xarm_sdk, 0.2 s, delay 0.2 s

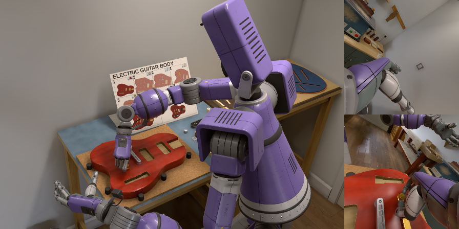R 477 94 66, 0 0 -100, -40 92 0, 10, tips 17 29 106, 18 65 108, 6 43 74, -10 40 66. L 431 431 310, 72 -70 0, -69 -71 12, 96, tips 15 12 123, 21 -106 124, 4 -106 125, -13 -107 122. Base. Camera -185 1080 1181, 35 -74 -58, -89 -46 5
right.set_servo_cartesian([477.3, 94.0, 65.6, -179.9, 0.1, -156.3])
right.set_gripper_position(91)
right.move_thumb(17.4, 29.1, 106.2)
right.move_index(17.6, 65.5, 108.1)
right.move_middle(6.5, 43.4, 73.8)
right.move_ring(-9.9, 40.4, 66.2)
left.set_servo_cartesian([430.6, 431.5, 309.7, 88.0, -83.0, 47.9])
left.set_gripper_position(850)
left.move_thumb(15.0, 12.0, 123.1)
left.move_index(21.1, -105.6, 124.2)
left.move_middle(4.0, -106.2, 125.3)
left.move_ring(-12.5, -106.9, 121.5)
base.move(0.0, 0.0, 0.0)

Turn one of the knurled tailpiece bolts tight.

right.set_servo_cartesian([476.0, 95.3, 65.0, -179.7, 0.1, -145.0])
right.set_gripper_position(96)
right.move_thumb(17.3, 28.5, 105.7)
right.move_index(17.4, 65.6, 107.3)
right.move_middle(6.5, 43.5, 73.9)
left.set_servo_cartesian([430.5, 431.8, 309.0, 87.7, -82.9, 48.3])
base.move(-0.1, -0.2, 0.0)
